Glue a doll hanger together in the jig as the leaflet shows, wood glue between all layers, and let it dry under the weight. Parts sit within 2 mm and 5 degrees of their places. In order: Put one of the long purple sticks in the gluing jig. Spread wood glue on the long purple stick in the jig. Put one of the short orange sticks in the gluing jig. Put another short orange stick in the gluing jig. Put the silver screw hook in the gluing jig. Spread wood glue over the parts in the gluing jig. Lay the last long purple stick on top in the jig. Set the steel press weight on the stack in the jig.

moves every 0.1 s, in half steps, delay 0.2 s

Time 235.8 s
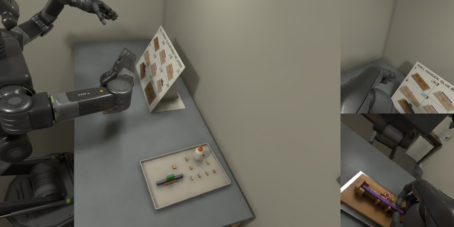C543 R444692483501600496404500470005t517532607i519559608m507545563r490543557l478542551e470639420 L441616536574561472470493405096t515512623i521394624m504394625r487393622l472396602e344639549

R499492497m500500506r500498505l501500502
R499488497r500500504l500500502
R499484497m500499503r500500502
R501484498r500500502l500500502
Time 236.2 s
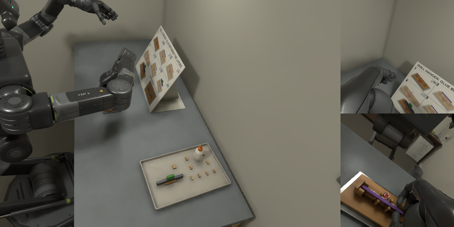C543 R444692483501600496404500470005t518532607i518561608m507544572r490540563l478540556e470639420 L441616536574561472470493405096t515512623i521394624m504394625r487393622l472396602e344639549

R501484498
R499488497r500500502l501500502
R499492497
Rm500500501
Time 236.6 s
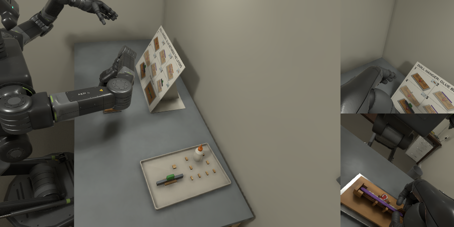C543 R444689483501600496404500471005t518532607i518561608m507543574r490540565l478540558e470637420 L441616536574561472470493405096t515512623i521394624m504394625r487393622l472396602e344639549

Rl500500501
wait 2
R498498493
R499498489502500501500
R500498487501500503500
R501498485
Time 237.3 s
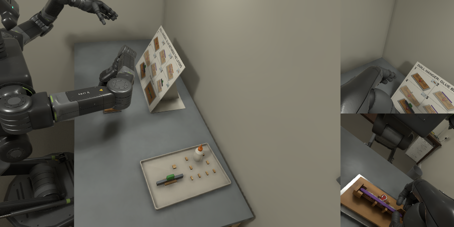C543 R444688483501600496404500470005t518532607i518561608m507543574r490541566l478539560e470637420 L441616536574561472470493405096t515512623i521394624m504394625r487393622l472396602e344639549

R501498485501500504500
R501500485
R501500485501500504500
R501498485
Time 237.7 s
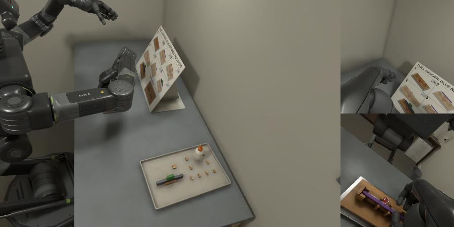C543 R444688481499600497405498470005t518532607i518561608m507543574r490541566l478539560e472638417 L441616536574561472470493405096t515512623i521394624m504394625r487393622l472396602e344639549

R500498487501500503500e507496490
R500498487501502503500
R501500485
R499498485501500504500
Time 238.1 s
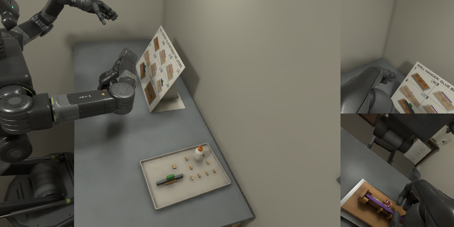C543 R444689478497600498405496470005t518532607i518561608m507543574r490541566l478539560e473638415 L441616536574561472470493405096t515512623i521394624m504394625r487393622l472396602e344639549

R499500485
R500500487501500504500
R501502490
R500504494
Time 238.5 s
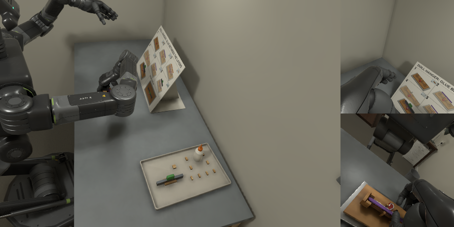C543 R443689476495600498405494471005t518532607i518561608m507543574r490541566l478539560e475639412 L441616536574561472470493405096t515512623i521394624m504394625r487393622l472396602e344639549

R497506495
R497506497
R497506497
R497504497
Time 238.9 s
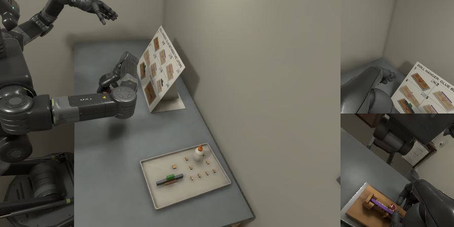C543 R444690475493600498405493471005t518532607i518561608m507543574r490541566l478539560e475640411 L441616536574561472470493405096t515512623i521394624m504394625r487393622l472396602e344639549

R497504497
R497502497
R497502497
R497502497
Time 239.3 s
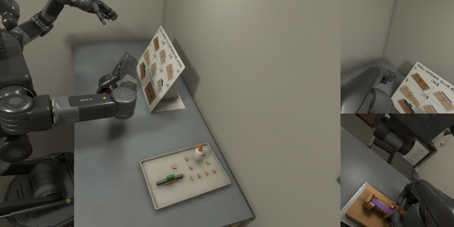C543 R443691475493600498405493471005t518532607i518561608m507543574r490541566l478539560e475640411 L441616536574561472470493405096t515512623i521394624m504394625r487393622l472396602e344639549

hold
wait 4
R499502497
R499504497
Rt499500501
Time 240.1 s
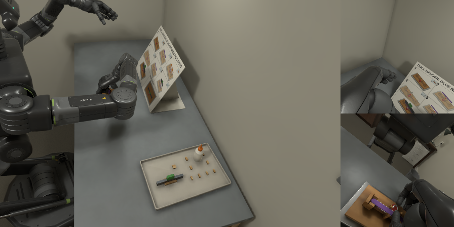C543 R443692475494600498405493471005t518533606i518561608m507543574r490541566l478539560e475641411 L441616536574561472470493405096t515512623i521394624m504394625r487393622l472396602e344639549

R497504497
R497506497
hold
Rt500499502
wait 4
Rt500498503
hold
hold
R497496497
R497484497
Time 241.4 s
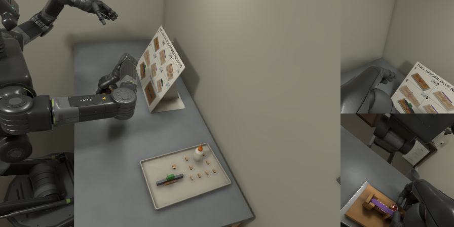C543 R443692475494600498404494471004t517533606i518561608m507543574r490541566l478539560e475641411 L441616536574561472470493405096t515512623i521394624m504394625r487393622l472396602e344639549

R499466497
R501454496
R499464496t500501499
Rt500501498
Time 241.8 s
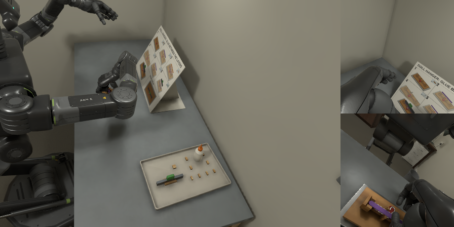C543 R442688475494600498405493471006t517531608i518561608m507543574r490541566l478539560e475640410 L441616536574561472470493405096t515512623i521394624m504394625r487393622l472396602e344639549

hold
hold
Rt500499501i499502502
Rt501493508i499510510m499501511
Rt501479517i500527517m498511532
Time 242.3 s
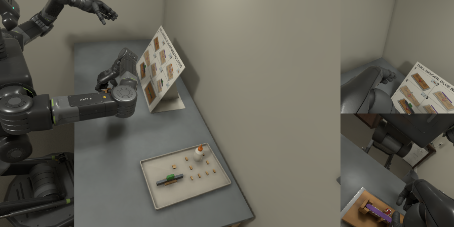C543 R442685474493600498405493471005t517532606i518561608m507543574r490541566l478539560e476638410 L441616536574561472470493405096t515512623i521394624m504394625r487393622l472396602e344639549

Rt500464516i504537513m499540547
Rt500467508i505531504m501559536
Rt497477499i505516498m502544516
Rm501525501
